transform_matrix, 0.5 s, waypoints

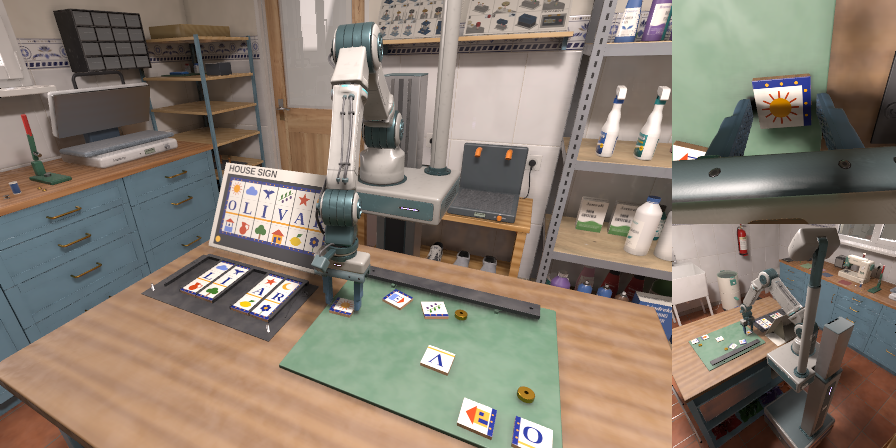R 569 114 31, 0 0 -100, 9 -100 0, 57. Base. Camera 1148 423 531, -79 -44 -43, -47 88 -3
matrix: 0.996 0.089 0.000 0.569 0.089 -0.996 0.003 0.114 0.000 -0.003 -1.000 0.031; gripper: 0.057
base: 0.000 0.000 0.000

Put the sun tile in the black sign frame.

matrix: 0.997 0.074 -0.002 0.570 0.074 -0.997 0.001 0.113 -0.002 -0.001 -1.000 0.023
